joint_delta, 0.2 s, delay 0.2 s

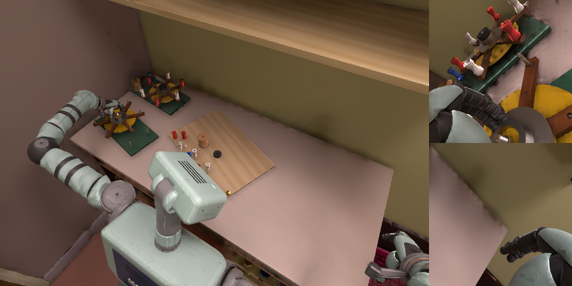R joints -66 89 133 104 155 -123 59, 325 -456 332, 0 0 -100, 100 0 0, 81, tips 13 -10 103, 18 89 104, 3 90 105. L joints 105 122 -101 81 137 -55 -9, 463 646 78, 0 0 -100, -100 -6 0, 37, tips 12 -13 105, 20 -63 105, 5 -63 105. Torso joints 112. Base. Camera 25 -220 919, 51 35 -79, 53 -84 -3

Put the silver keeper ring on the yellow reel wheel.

L500500498500501502498495t500500500i500501500m500501500
